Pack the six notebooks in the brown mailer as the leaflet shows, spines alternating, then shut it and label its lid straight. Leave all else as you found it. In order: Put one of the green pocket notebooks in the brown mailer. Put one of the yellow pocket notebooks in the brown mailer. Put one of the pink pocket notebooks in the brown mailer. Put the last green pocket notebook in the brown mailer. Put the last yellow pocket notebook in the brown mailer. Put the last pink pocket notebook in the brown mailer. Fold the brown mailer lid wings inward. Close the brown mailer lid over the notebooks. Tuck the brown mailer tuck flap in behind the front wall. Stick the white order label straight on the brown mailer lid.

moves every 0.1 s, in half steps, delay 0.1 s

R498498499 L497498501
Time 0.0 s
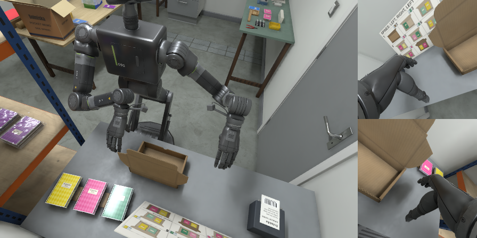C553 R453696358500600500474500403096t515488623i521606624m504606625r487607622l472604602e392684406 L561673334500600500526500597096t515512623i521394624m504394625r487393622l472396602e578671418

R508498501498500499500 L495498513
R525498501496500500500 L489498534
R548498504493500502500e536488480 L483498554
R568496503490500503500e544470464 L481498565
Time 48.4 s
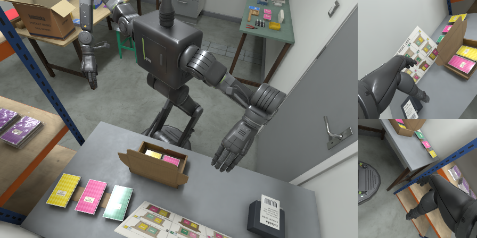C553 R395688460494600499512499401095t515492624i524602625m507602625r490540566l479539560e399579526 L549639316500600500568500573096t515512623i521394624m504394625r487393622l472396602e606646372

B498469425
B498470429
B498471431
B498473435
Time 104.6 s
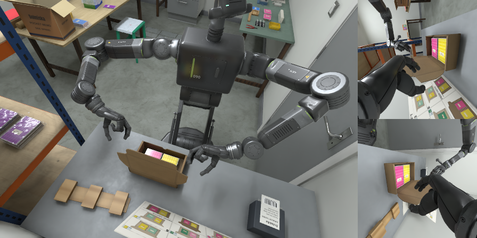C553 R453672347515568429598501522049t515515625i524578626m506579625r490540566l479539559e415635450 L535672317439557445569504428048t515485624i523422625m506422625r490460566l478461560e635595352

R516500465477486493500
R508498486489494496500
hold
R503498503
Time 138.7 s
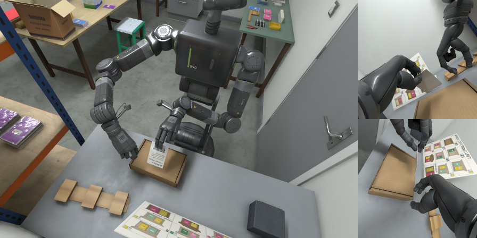C553 R464691340497600495578499437030t515524625i523569626m506569625r490540566l479539560e430650430 L498675341473567431525574562000t515457622i523444624m506445625r490457556l478458551e589695392

hold
R504496501 L506498500
L508498501
hold
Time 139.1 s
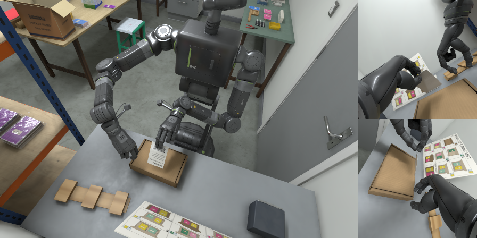C553 R464691340497600495578499437030t515524625i523569626m506569625r490540566l479539560e430650430 L498675342473567431525574562000t515457622i523445625m506445625r490457556l478458551e589695392

hold
hold
L498514495
L494530487499498502500t499494498
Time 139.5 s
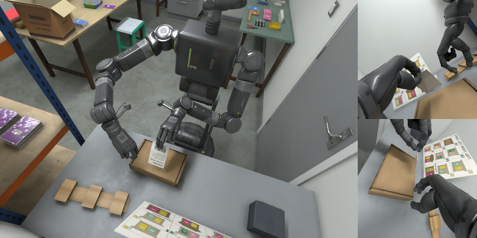C553 R464691340497600495578499437030t515524625i523569626m506569625r490540566l479539560e430650430 L498675341473567431525574562000t515457622i523445625m506445625r490457556l478458551e590695392

L494536487
L498532495
L503528508
L510524519
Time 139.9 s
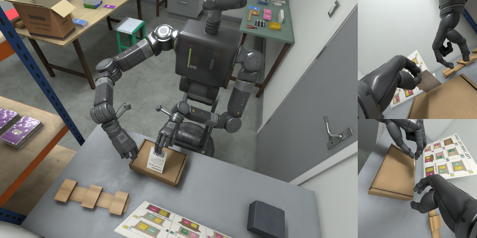C553 R464691340497600495578499437030t515524625i523569626m506569625r490540566l479539560e430650430 L497683339473567430524574562000t515457622i523445625m506445625r490457556l478458551e591696394

L513524527e516510513
R506498502 L514524529e518508514
R516502498 L513530527e517510517
R528506494 L512534524e516510519
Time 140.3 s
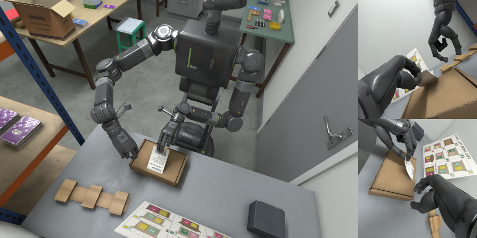C553 R464691340497600495578499437030t515524625i523569626m506569625r490540566l479539560e430650430 L499688345473567430524575562000t515457622i523445625m506445625r490457556l478458551e594698397

R539510489 L509538521e515510517
R541510488499500502500 L509536516
R539512489 L506534511
R533508492 L505526509
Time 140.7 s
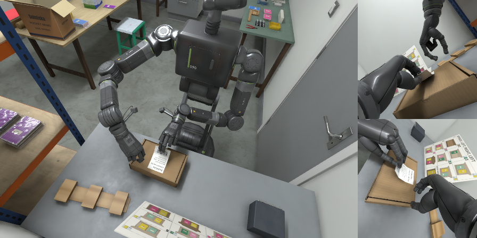C553 R472693338497600495578499437030t515524625i523569626m506569625r490540566l479539560e433652427 L501697348473567430524574562000t515457622i523445625m506445625r490457556l478458551e597700401

R521504495 L504514506
Li499504498
L502498501
hold
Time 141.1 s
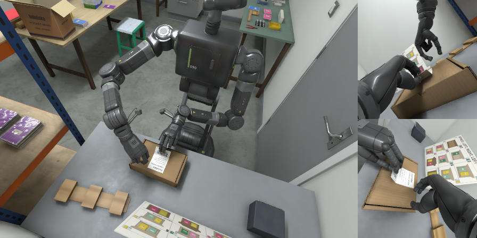C553 R475694337497600495578499437030t515524625i523569626m506569625r490540566l479539560e434653425 L501700349473567430524575562000t515457622i523445624m506445625r490457556l478458551e598701402

hold
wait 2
L502496501
hold
hold
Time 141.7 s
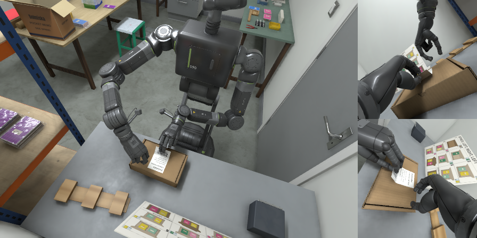C553 R475694337497600495578499437030t515524625i523569626m506569625r490540566l479539560e434653426 L501699349473567430524574562000t515457622i523445624m506445625r490457556l478458551e598701402

L502498501
hold
R514500497
R533506492e510498485
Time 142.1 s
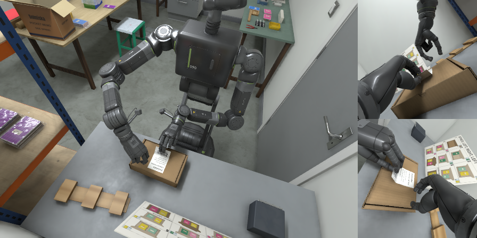C553 R475694337497600495578499437030t515524625i523569626m506569625r490540566l479539560e434653426 L501699349473567430524574562000t515457622i523445624m506445625r490457556l478458551e598701402

R553512486
R568514482
R570520480 Lt500497499i500502499m500501499
R568522482 L502496501t499500500i500501500m500501500
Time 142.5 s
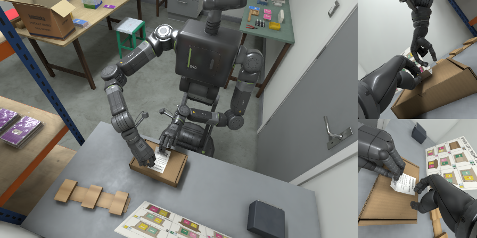C553 R484697334497600495578499437030t515524625i523569626m506569625r490540566l479539560e438653421 L501699349473567430524575562000t515457622i523445624m506445625r490457556l478458551e598701402

R550526488 Lt500501500i500499500m500499500
R526528495 L502494501t500502500i500498500m500498500
R506522500 Lt500503500i500497500m500497500
L502496501t500503500i500497500m500497500
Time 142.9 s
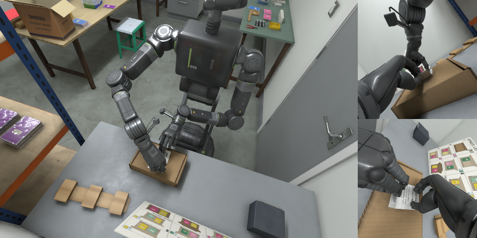C553 R495702331497600495578499437030t515523625i523568626m506569625r490540566l479539560e444656417 L501699349473567430524574562000t515458623i523444624m506444625r490457556l478458551e598701402

Ri501501500 Lt500513501i500491501m500491500r500500503l501502502
Lt500517501i501490501m500490500r500501504l500501503
Ri501502500 L502498501t500518501r500502507l501502506
Rt500502500 L504496506t500514501l500501503
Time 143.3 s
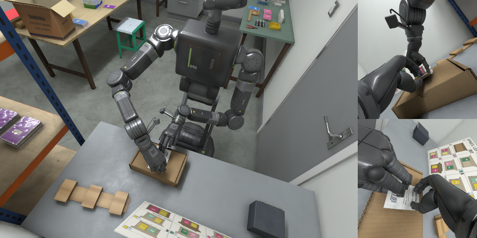C553 R495702331497600494578499437030t515523625i524568625m506569625r490540566l479539560e444656417 L501699349473567430524575562018t515469623i523436625m506436625r490458558l478459553e598700402

Ri500502500 L507494514t499510500r500500503
Rt500502499 L507494520t499507500r500500502l500500502
L507494520t498504500r500500502
Rt498502499 L507494514t500495500
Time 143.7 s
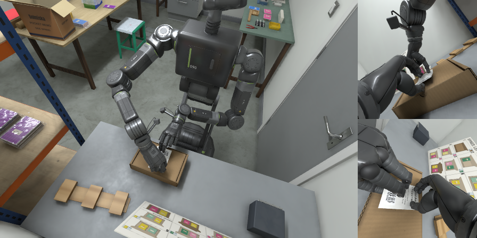C553 R495702331497600495578499437031t516524625i524570625m506569625r490540566l479539560e444656416 L502698351473567430524575562035t515482624i524432625m506432625r490459563l478460556e598701403

L506496511t500493500r500500502l501500502
Rt499503500i500499500m500498499 L504496510t500493500r500501501
Rt500507499i500497500m500496499r500500498l500500498 L503498508
Rt500512498i499495499m500495498r500500497 Ll500501501
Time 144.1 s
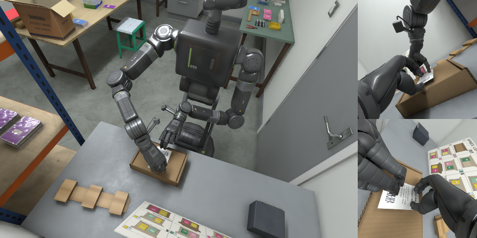C553 R495702331497600494578499437031t516523624i524570625m506569625r490540566l479539560e444657417 L503697354473567430524575562029t515476624i524432625m506432625r490459566l479460559e599702405

Rt500511498l501500497 L502500501
Rt499496501i500501501m500504501r500500502l500500501
Rr500500502
hold
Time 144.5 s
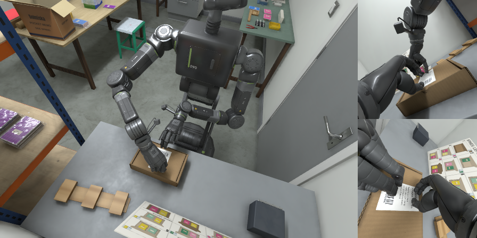C553 R495703331498600494578498437019t516532623i523567624m506565624r490540564l479539557e444657417 L503697355473567430524575562028t515475624i524432625m506432625r490460566l478461560e599702405

Rt499493501i501504501r500500501
Rt500494501 L499500497
Rt500494501i501504501
Rt500494501 L498500499
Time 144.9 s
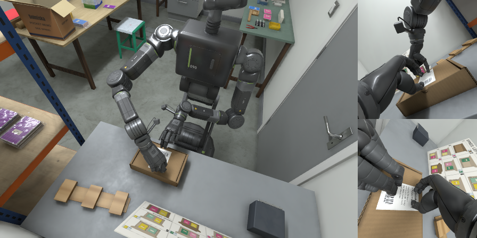C553 R495702331498600494578498437027t515527624i524568625m506570625r490540566l478539559e444657417 L503697355473567430524575562028t515475624i524432625m506432625r490460566l478461560e599702405

Rt499493501
Ri501504501
R496510505t499490501i501508501m500503500 L503496499
R500498511i500509501 L511478500500496500500e498500495
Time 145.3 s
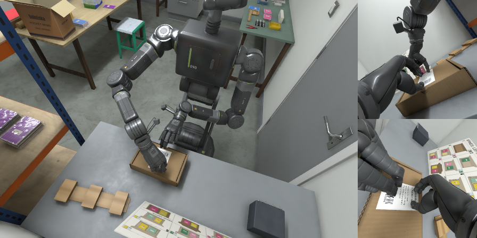C553 R495702331498600494578498437029t515525624i524568625m506570625r490540566l478539559e444657417 L503697355473567430524575562028t515475624i524432625m506432625r490460566l478461560e599702405

R505486521t500491501 L523460501500490500500t500502500i500497500m500497500e494500498
R513488533t500498500i500506500 L547450495500480500500e498502506
R518496542t501503500i500499500 L572452488500472500500t500503500i500497500m500496500e509502510
R513514533t501505499i500496499 L590466480500470500500t500505500i500496500m500496500e522502509
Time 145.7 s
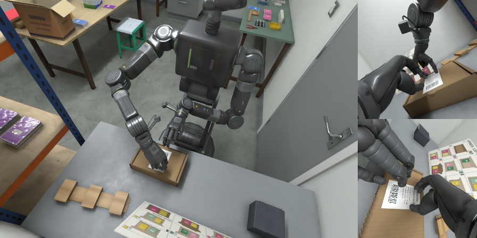C553 R496701335497600495578499437044t514516625i524577626m506572625r490540566l478539559e442657419 L508691354479567429519574564031t515476624i524430625m506430625r490460566l478461560e599702405

R507518516 L599476473500468500500t500503500i500497500e531502508
R506502513 L602484470500466500500t500506500i500494500m500494500e534502507
R510486523i500499500m500499500 L598484470500466500500t500503500i500498500m500497500
R517486539t500506500i500497500m500497500r500500499 L581488476500472500500t500505500i500495500m500495500
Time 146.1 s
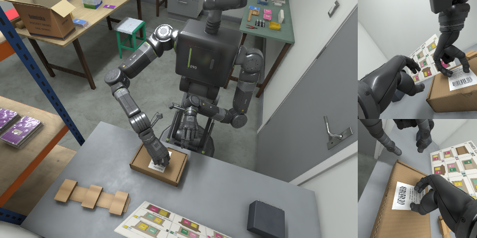C553 R498703339497600494578499437038t515520624i524573625m506573625r490540566l478539559e440658422 L528685349495567426504574567040t515480624i524426625m506426625r490460566l478461560e605702407

R519496549t501510498i499495499m500495498r500500497l501500497 L559490482498480499500
R513516537t500500501i500499500m500501500r499500500l501500500 L532492491498490499500
R507520516r500500501 L512496498
R497496503t499494501l500500502e496492500
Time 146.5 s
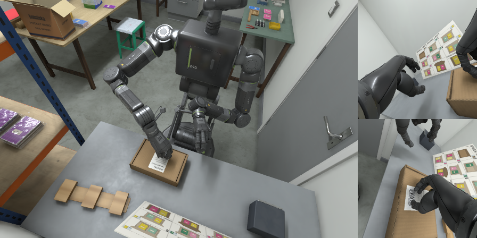C553 R501702348497600495578499437027t516527623i523570625m506569624r490540564l479539558e437659426 L541683345506567426494575566049t515485624i524421625m506421625r490460566l478461560e609702408

R488468502t499494501i500504501e487478499
R473438502t500496500m500501500
R460424508t500497500i500503500m500502500
R437428514t500498500i500502500m500503500
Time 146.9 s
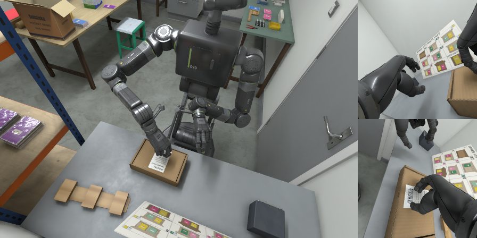C553 R498697348497600495578499437037t515520625i523573626m506572625r490540566l479539560e435655427 L542683345506567426494575566049t515485624i524421625m506421625r490460566l478461560e609703408

R418442517
R408452520t500496500i500504500m500504500
R412456517t500498500i500502500m500502500
R426464514t500496500i500504500m500504500
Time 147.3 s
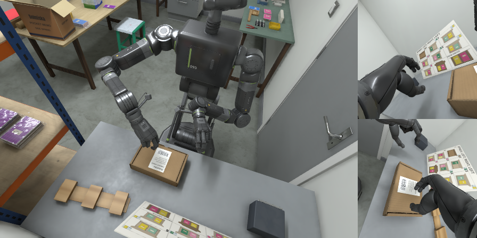C553 R482684351497600494578499437042t515518625i524576626m507576625r490540566l479539560e428649434 L541683345506567426494575566049t515485624i524421625m506421625r490460566l478461560e609702408

R446474511
R472486506m500502500
hold
hold
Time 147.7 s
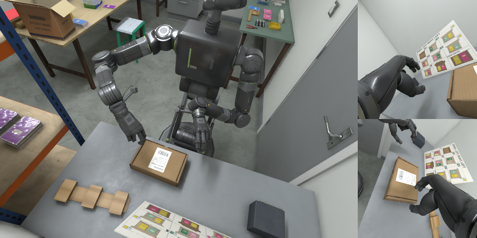C553 R470679353497600494578499437050t515515625i524579626m507579625r490540566l479539560e424646439 L541683345506567426494575566049t515485624i524421625m506421625r490460566l478461560e609702408

hold
hold
hold
R503498499 L504498500
hold
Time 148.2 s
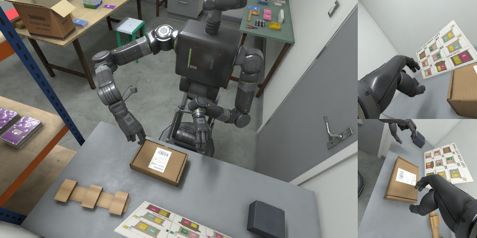C553 R470679353497600495578499437050t515514625i524579626m507579625r490540566l479539560e424645439 L541683345506567426494575566049t515485624i524421625m506421625r490460566l478461560e609702408

hold
hold
hold
hold
